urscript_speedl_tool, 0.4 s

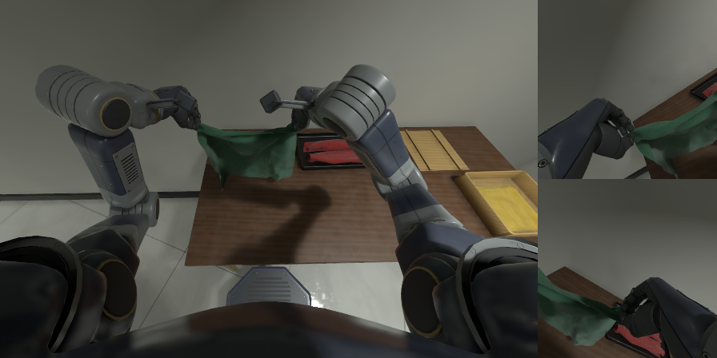R 72 309 362, -10 96 26, 1 -26 97, 1, tips 16 42 122, 21 56 124, 4 59 124, -13 55 122, -27 58 110. L -189 309 365, 10 96 25, 0 25 -97, 0, tips 16 -42 122, 21 -56 124, 4 -58 124, -12 -55 121, -28 -56 110. Base. Head 0 57. Camera 673, 0 84 54, 100 0 0

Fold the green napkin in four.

speedl(in_tool([-0.011, -0.132, 0.007, 0.19, 0.06, 0.02]), a=5) # right
rq_move(255) # right
set_thumb([0.000, 0.000, 0.000]) # right
set_index([0.000, 0.000, 0.000]) # right
set_middle([0.000, 0.000, 0.000]) # right
set_ring([0.000, 0.000, 0.000]) # right
set_little([0.000, 0.000, 0.000]) # right
speedl(in_tool([0.004, 0.133, 0.008, -0.19, 0.06, -0.03]), a=5) # left
rq_move(254) # left
set_thumb([0.000, 0.000, 0.000]) # left
set_index([0.000, 0.000, 0.000]) # left
set_middle([0.000, 0.000, 0.000]) # left
set_ring([0.000, 0.000, 0.000]) # left
set_little([0.000, 0.000, 0.000]) # left
set_base([0.000, 0.000, 0.000])
set_head([0.00, 0.00])
